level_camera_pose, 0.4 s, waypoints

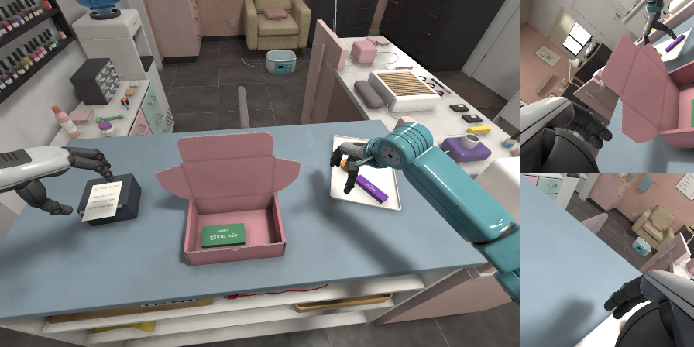R 218 481 426, -9 100 -1, -11 0 99, 83, tips 15 -3 124, 21 95 126, 4 95 126. L -309 332 256, 7 97 25, -62 24 -75, 68, tips 15 -5 124, 21 -88 126, 4 -89 125. Base. Camera 1439, 0 74 67, 100 0 0
R555620356491600499489500599083t500500500i500500500m500500500 L423583314507597525438524425068t500500500i500500500m500500500 B500500500

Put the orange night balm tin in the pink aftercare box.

R573625386500600500489500599083
